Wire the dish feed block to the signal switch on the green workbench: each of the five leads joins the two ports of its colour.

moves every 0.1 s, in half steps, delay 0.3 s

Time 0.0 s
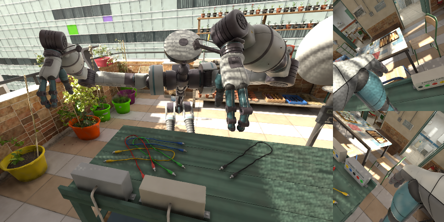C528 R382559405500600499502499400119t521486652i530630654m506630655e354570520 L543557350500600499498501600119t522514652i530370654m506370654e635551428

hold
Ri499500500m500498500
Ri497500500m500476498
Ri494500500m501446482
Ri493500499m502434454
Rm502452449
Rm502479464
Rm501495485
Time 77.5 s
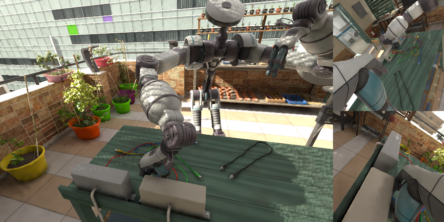C528 R486631346511599491408514537000t522546632i528570635m509555579e473544446 L623544420501600500577500564119t522514652i530370654m506370654e730556469

hold
Rt503512494i502488493
R500500500t499500500i500499500
Rt500499500i500501500
R499500498
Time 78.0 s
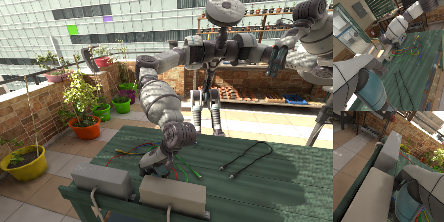C528 R486631346511599492408513537000t522546632i528570635m509555579e473544446 L623544420501600500577500564119t522514652i530370654m506370654e730556469

R499498498t501500499
Rt501499500i500501500
R499496498t501496500i500505500m500500501
R500492500t502492501i499509500m500499506e498488501
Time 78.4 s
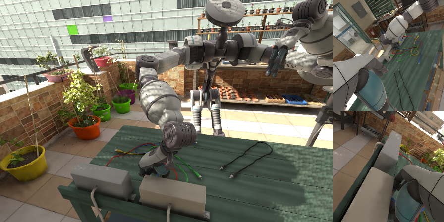C528 R486631346511599492408513537000t521543632i527572635m509555579e473544446 L623544420501600500577500564119t522514652i530370654m506370654e730556469

R503484503t502494501i499506500m500500507
R504474507t501497501m500500507
R508454512500496500500t501500500m500500507
R516434521500490500500m500499506
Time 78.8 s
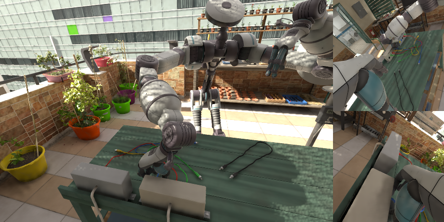C528 R486630346511599492408513537006t522540632i527577635m509555581e473543446 L623544420501600500577500564119t522514652i530370654m506370654e730556469

R538418531501476502500m500500505
R561418539504462505500
R584436544504450507500
R598462545504444507500
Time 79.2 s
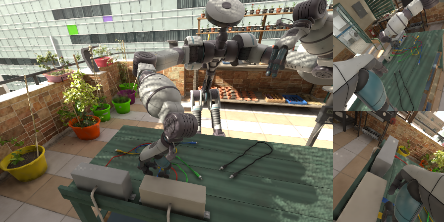C528 R488619349511599492406513532010t524537633i526579635m509554591e468536450 L623544420500600500577500564119t522514652i530370654m506370654e730556469

R605492544504440507500e494476508
R605512541504440507500
R600538538502442506500
R587558535500446506500
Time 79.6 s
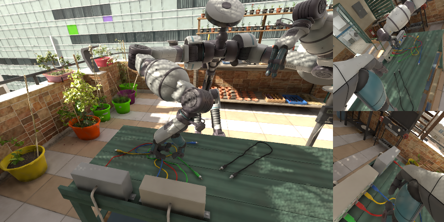C528 R505608359507600497400507498010t524537633i526579635m509555593e465529453 L623544420500600500577500564119t522514652i530370654m506370654e730556469

R563570527500458503500
R540570518498472501500
R519556510500484500500
R508538506
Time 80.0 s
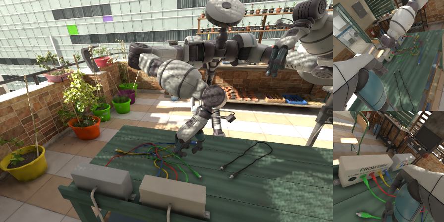C528 R524616366502600499409501459010t524537633i526579635m509555593e466531452 L623544420501600500577500564119t522514652i530370654m506370654e730556469

R504516502
hold
hold
hold
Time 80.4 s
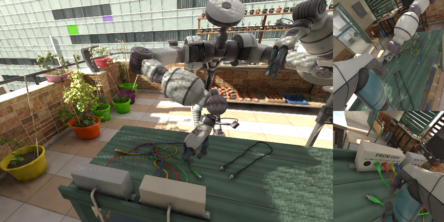C528 R528626368501600500413501450010t524537633i526579635m509555593e467534451 L623544420501600500577500564119t522514652i530370654m506370654e730556469

hold
R501514492
R501528480500498500500e514508488
R502550472498496501500e524516482
R503562470498494501500
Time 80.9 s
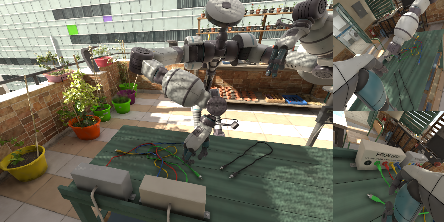C528 R528626368502600499413501451010t524537633i526579635m509555593e467535451 L623544420501600500577500564119t522514652i530370654m506370654e730556469

R501558477
R501550492
R500526497
R498514501
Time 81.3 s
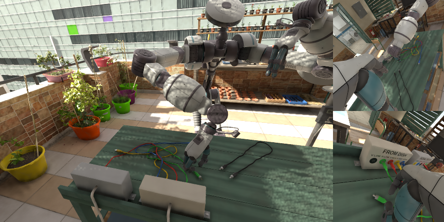C528 R529636363501600499414501448010t524537633i526579635m509555593e472539447 L623544420501600500577500564119t522514652i530370654m506370654e730556469

R500506500
hold
Ri499500500
hold
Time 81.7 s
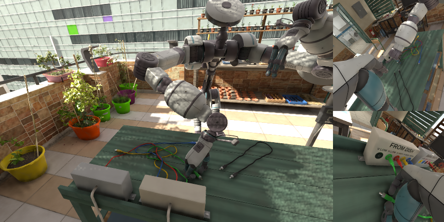C528 R529641362501600499415500448010t524537633i526579635m509555593e472541447 L623544420501600500577500564119t522514652i530370654m506370654e730556469

hold
Rt500503500i500497500
Rt500504500i501496500
Ri501496500
Rt500503501i501496501
Ri500496501
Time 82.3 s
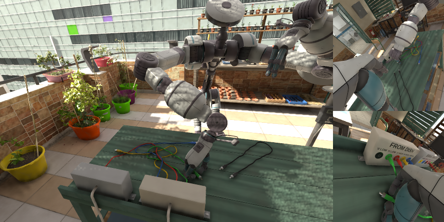C528 R529641362501600499415500448008t524538633i526578635m509555593e472541447 L623544420501600500577500564119t522514652i530370654m506370654e730556469

Rt500503500i500496500
Rt500504499i500495500
Rt500500499i500499500
Rt501509496i502491496m500500498
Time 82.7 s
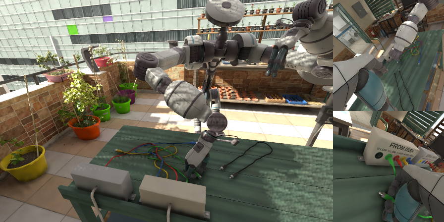C528 R529641362501600499414500448001t524542634i527573635m509555593e472541447 L623544420501600500577500564119t522514652i530370654m506370654e730556469

Rt503519490i504483490m500499496
R500502500500498500500t504526486i505477485
Rm500500496
Ri505477485m500500496
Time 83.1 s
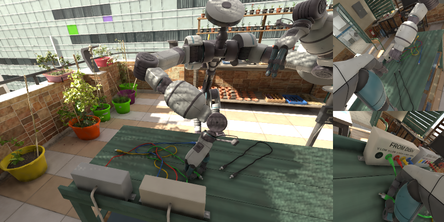C528 R529642362501600499415500448000t524544632i527570635m509555591e472541447 L623544420501600500577500564119t522514652i530370654m506370654e730556469

Rm500500496
Rm500500496
hold
Rm500500496
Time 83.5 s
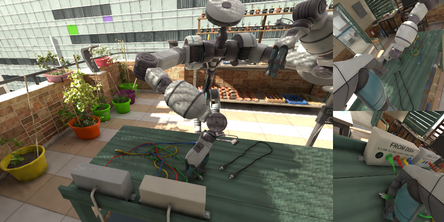C528 R529641362501600499415500447000t524546632i527570635m509554586e472541447 L623544420501600500577500564119t522514652i530370654m506370654e730556469

hold
R500498500m500500497
R500494500m500501498
R499484498
